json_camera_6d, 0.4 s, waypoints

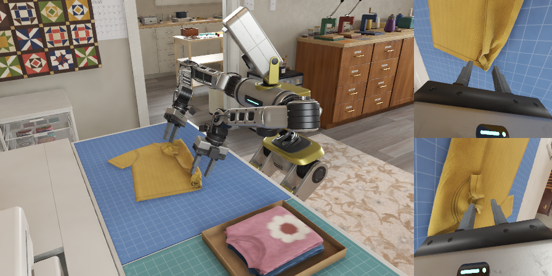R -163 2 1371, -31 94 -17, -42 -29 -86, 35. L -24 119 1123, -38 88 28, 88 26 40, 44. Base. Camera 1395, -3 -91 -42
{"right": {"position": [-0.163, 0.002, 1.371], "rotation": [0.852, 0.194, -0.486, -0.422, -0.294, -0.858], "gripper": 0.035}, "left": {"position": [-0.024, 0.119, 1.123], "rotation": [-0.277, -0.397, 0.875, 0.882, 0.255, 0.395], "gripper": 0.044}, "base": [0.000, 0.000, 0.000]}

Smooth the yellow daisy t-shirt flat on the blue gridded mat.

{"right": {"position": [-0.191, 0.004, 1.388], "rotation": [0.986, 0.032, -0.163, -0.149, -0.257, -0.955], "gripper": 0.035}, "left": {"position": [-0.028, 0.130, 1.126], "rotation": [-0.277, -0.396, 0.875, 0.882, 0.256, 0.395], "gripper": 0.044}, "base": [0.000, 0.000, 0.000]}
